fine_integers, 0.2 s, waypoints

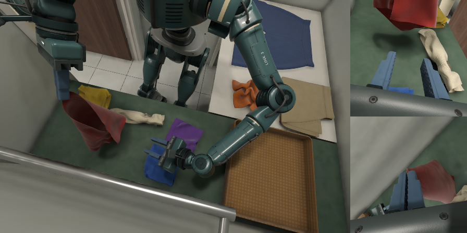R 532 -7 1196, 65 10 -76, -24 -92 -32, 2. L 507 184 933, 6 -90 -44, -100 -4 -6, 39. Base. Camera 575 290 1530, -33 -13 -93, -48 88 5
53194,-667,119595,-27011,4990,-9639,157,50730,18370,93337,15550,-15515,10388,3938,0,0,0

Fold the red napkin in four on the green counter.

52777,-710,119611,-27681,3316,-9889,13,50651,18409,93420,15026,-15507,10229,3938,3,1,0
